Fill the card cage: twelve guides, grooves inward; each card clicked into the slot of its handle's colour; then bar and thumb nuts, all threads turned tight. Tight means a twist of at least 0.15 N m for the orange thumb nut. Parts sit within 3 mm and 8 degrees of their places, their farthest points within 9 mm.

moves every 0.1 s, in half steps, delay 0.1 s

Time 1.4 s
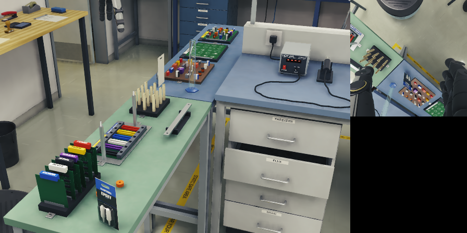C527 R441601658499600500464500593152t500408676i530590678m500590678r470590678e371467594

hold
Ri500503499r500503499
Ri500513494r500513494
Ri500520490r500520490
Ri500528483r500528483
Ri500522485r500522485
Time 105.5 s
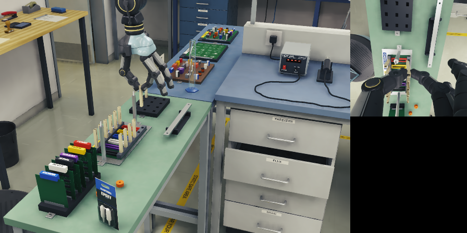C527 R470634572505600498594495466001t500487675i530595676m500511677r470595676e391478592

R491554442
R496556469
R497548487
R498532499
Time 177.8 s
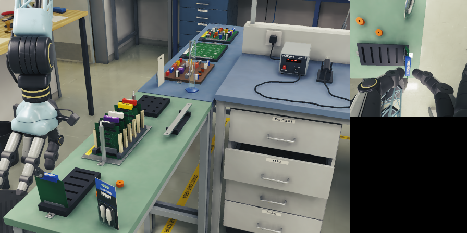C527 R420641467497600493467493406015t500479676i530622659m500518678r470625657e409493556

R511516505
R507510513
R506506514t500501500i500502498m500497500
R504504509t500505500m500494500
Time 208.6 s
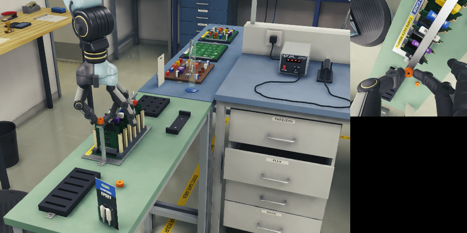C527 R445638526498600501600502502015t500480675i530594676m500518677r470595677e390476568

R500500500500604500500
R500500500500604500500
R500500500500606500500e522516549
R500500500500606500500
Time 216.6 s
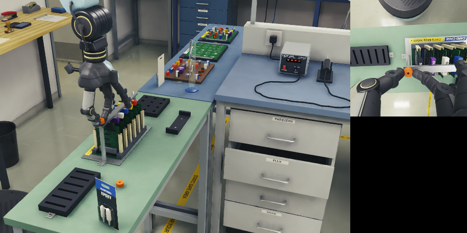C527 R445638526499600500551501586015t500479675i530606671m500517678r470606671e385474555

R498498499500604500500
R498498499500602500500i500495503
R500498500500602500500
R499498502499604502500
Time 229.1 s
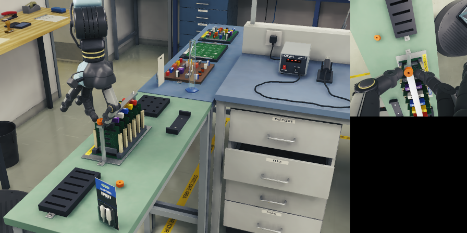C527 R445637526501600499414501551023t500476675i530621660m500522678r470619662e411501616

R500500500500410500500i500502498
R500500500500408500500r500504496e481466457
R501498498500406500500i500501499
R500498500500404500500i500503497r500503497
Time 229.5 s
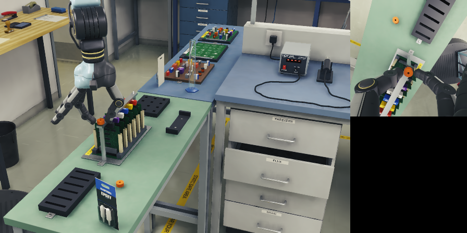C527 R445637526501600500401501485023t500476675i530622659m500523678r470622660e407493606

R500500500500404500500
R500500500500404500500r500503497
R500500500500402500500r500503497
R500498500500402500500
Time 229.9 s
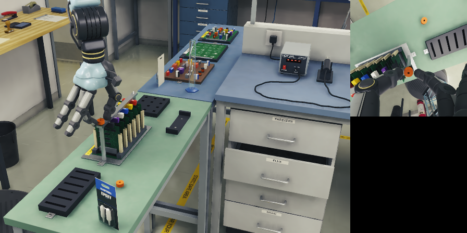C527 R445637526501600501435501424023t500476675i530622659m500523678r470621661e402486596

R500498500500402500500r500503497e483480458
R500500500502400501500
R500500500502398501500
R500500500500398500500r500503497
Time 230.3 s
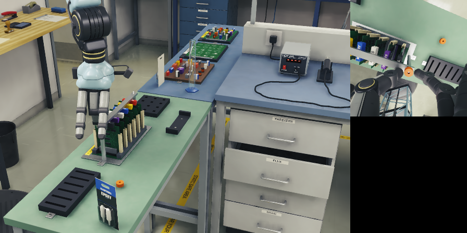C527 R445637526499600502504502400023t500476675i530622659m500523678r470619662e398481586

R497500501500398500500
R499500502500396500500r500503497
R500498500500394500500r500503497
R500498500500392500500r500503497
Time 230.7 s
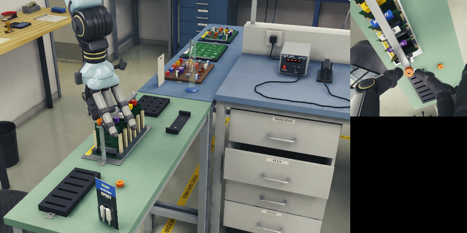C527 R445637526498600501573502431023t500476675i530622659m500523678r470617663e394478576

R500500500502392501500
R500500500502394501500r500505496e485494463
R500500500500394500500r500506495
R499500502500394500500
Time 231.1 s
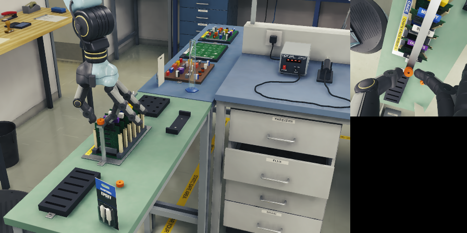C527 R445637526498600501600502504023t500476675i530622659m500523678r470617664e390476568

R498500499500394500500r500505496
R499500497500394500500r500505496
R500498500500394500500r500505496
R500498500500396500500r500503497
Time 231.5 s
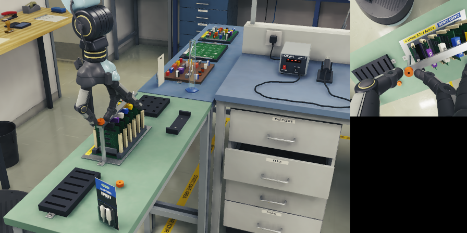C527 R445637526498600499567502574023t500476675i530622659m500523678r470622660e386474560

R500500500500398500500
R500500500502398501500
R500500500502398501500
R500500500500398500500e484500465
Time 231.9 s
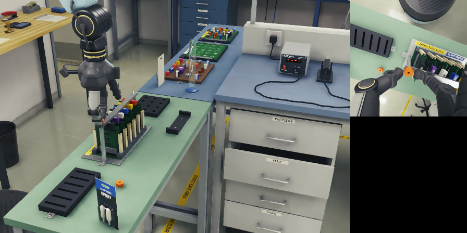C527 R445637526499600499497501600024t500476675i530622659m500523678r470624657e383474551

R499500502501398498500
R500500500500398500500
R499502497500400500500i500502498m500498500
R500504500500414500500t500504501m500495500
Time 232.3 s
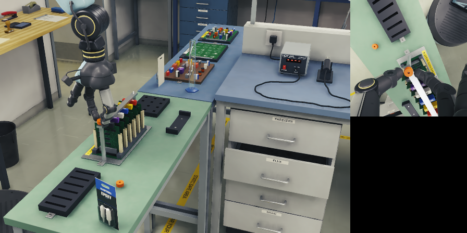C527 R445637526500600499429501570023t500476675i530622659m500523678r470624657e379474543

R499502502500436500500m500495500
R500502500500484500500i500503497e494504481
R500502500503534499500t500501499m500496498
R500500500503572499500t500504498i500501499m500491497r500496504
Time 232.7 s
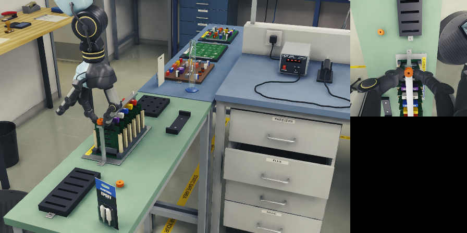C527 R445638526501600499411501545018t500478676i530621660m500520679r470624657e377475537

R500500500500594500500t500507497i500497503m500487495r500493506
R502500501499604502500i500493505m500487495r500493506
R502500501500604500500t500508497i500492506m500486495r500492506
R500500500500604500500i500492506r500492506
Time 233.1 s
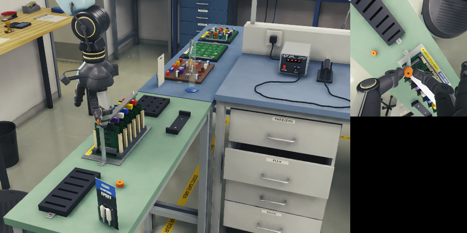C527 R445638526500600499460501592016t500478676i530615665m500518678r470618663e379474543

R500498500500604500500i500492505r500492506
R501500498499604502500i500493505r500492505
R501500498499604502500r500492505
R500500500500602500500i500496502r500493504
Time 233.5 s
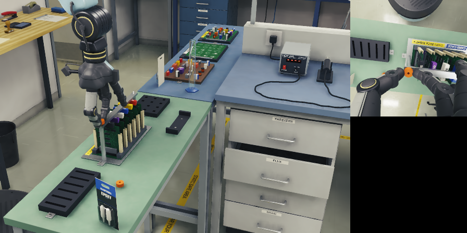C527 R445638526499600499535501594016t500479675i530607671m500518678r470608670e383474551

R500500500498602499500i500501499r500493504
R498498499500604500500i500502499r500494503
R500500500500604500500i500498501r500495502
R498500499500606500500i500497502r500496502
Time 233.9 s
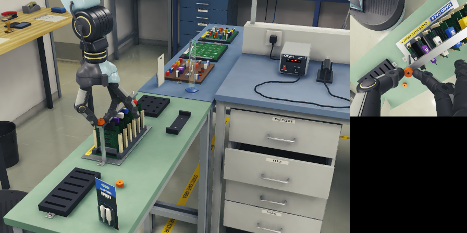C527 R445638526498600500590501543016t500479675i530607671m500518678r470600674e386474559

R498500499499608502500i500498501r500496502
R500500500499608502500i500499501r500496502
R500500500500608500500e520508546
R498498499500608500500i500499500
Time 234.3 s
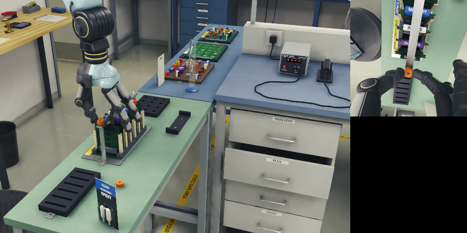C527 R445638526498600501594502465015t500479675i530605672m500517678r470596676e390476567

R497500501500606500500i500503498
R497500501500604500500
R497498501500602500500
R499500502500604500500
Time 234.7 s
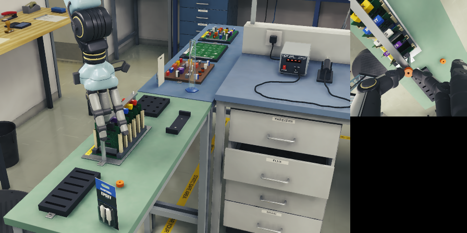C527 R445638526499600502542502409015t500479675i530604673m500518678r470595676e394478576

R499500502500604500500
R497498501499604502500
R497500501499602502500e522522554
R499500502500600500500
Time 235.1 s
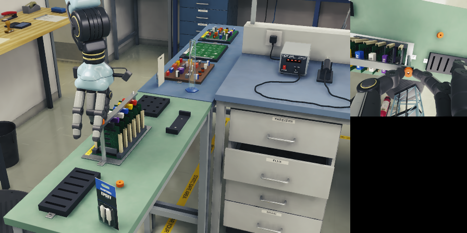C527 R445638526500600502468502405015t500479675i530605672m500517678r470595676e398481585

R499498502500600500500
R497500501500602500500
R496502504499598502500e528538565
R495500506500590500500e529542568
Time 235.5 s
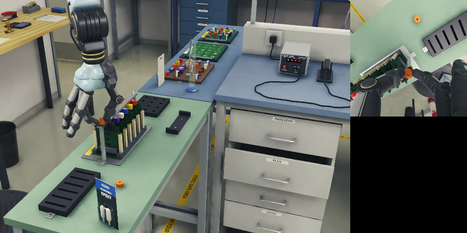C527 R445638525501600501412502452014t500480675i530605672m500517678r470595677e402486595

R498502504500582500500e523538556
R498502504500582500500
R499502506502586501500
R502500510502590501500
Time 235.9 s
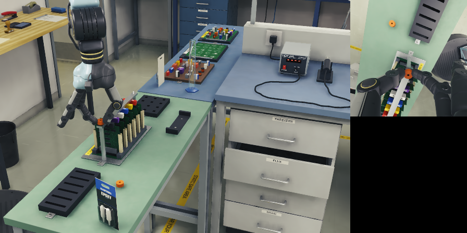C527 R445637525502600499401502512013t500480675i530605672m500517678r470595677e407494607

R503502508502592501500
R504502506500592500500
R504502506500588500500t500505499m500490497e522548546
R505502507500576500500t500501500i500501499m500497499
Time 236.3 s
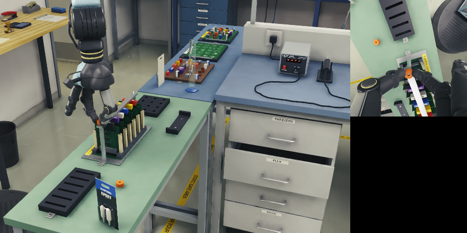C527 R444637525501600499430502571012t500481674i530605672m500517678r470595677e411502616

R510502507502562501500t500498500i500501500m500501500
R508502506502536501500t500498500i500501500
R504502502500514500500m500500499
Rt500498500m500500499
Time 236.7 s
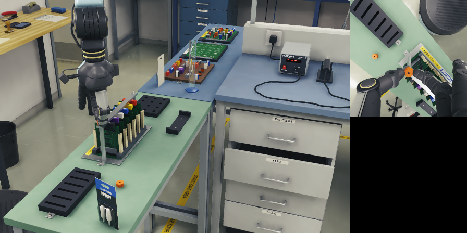C527 R445637526500600498460502592017t500479675i530605672m500519678r470595677e414508622

Rt500497500i500501499m500502500r500502499
R500502500502494501500t500497500i500502499m500502500
R500500500500470500500t500498500m500502500
R500498500500444500500i500508495m500502500r500509495
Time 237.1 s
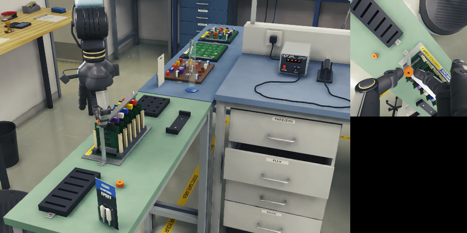C527 R445637526500600499457501590021t500476675i530603673m500521678r470596676e414508622

R498498499500424500500i500512492r500517490e484464470
R498498499500414500500t500500501i500515489r500517490
R501498498500410500500t500499501r500516489
R500498500500408500500i500506496r500513490
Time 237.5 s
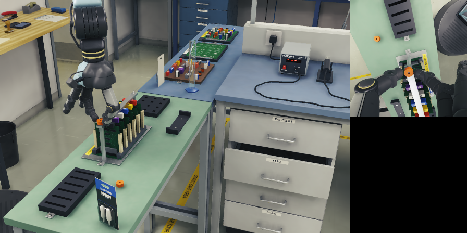C527 R445637526501600499415501553023t500476675i530615665m500523678r470612667e411501616

R500500500500408500500i500505495r500510492
R499500502500406500500i500506495e481466457
R500500500500406500500
R500500500500406500500
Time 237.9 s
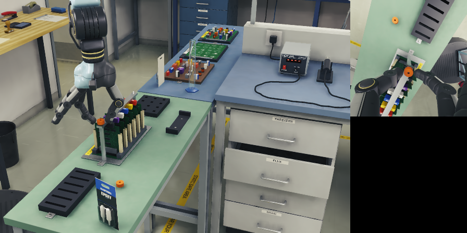C527 R445637526501600500401502487024t500475676i530623659m500523678r470623658e406493606

R500502500500408500500t500502500i500501499m500498500r500501499
R500502500500422500500t500505500m500495500
R500502500500446500500t500505500
R500500500500492500500t500502499m500497499
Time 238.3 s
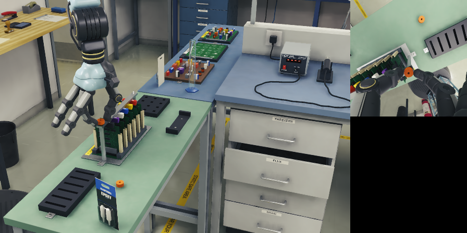C527 R445638526501600501427501432019t500477676i530625657m500520678r470624657e402486596

R500500500500536500500t500504498i500496503m500493497r500497503
R500500500500570500500t500507497i500493506m500488495r500493506
R500500500500588500500t500508497i500493506m500488495r500493506e520532550
R500500500500594500500i500492506r500492506
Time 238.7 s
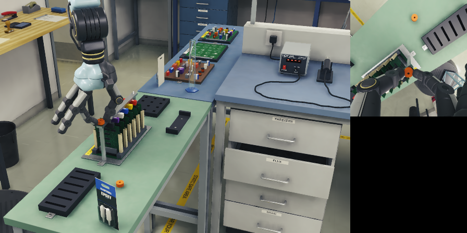C527 R445638526501600501410502457015t500479675i530620661m500518677r470620661e403488598

R499500502500594500500i500492506m500489496r500492506
R500498500500586500500i500492506r500492506
R501500503500570500500i500492505r500492505
R501500503500546500500i500492505r500492505
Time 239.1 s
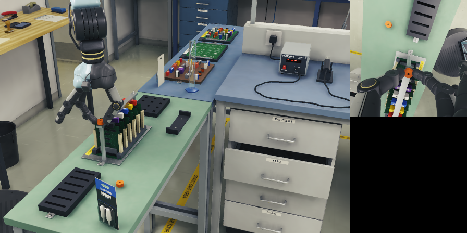C527 R445638525501600500402501520015t500480675i530611668m500518677r470611667e408495608

R499500502500520500500i500492505r500492505
Ri500492505r500492505
R501500503i500493504r500492504
hold
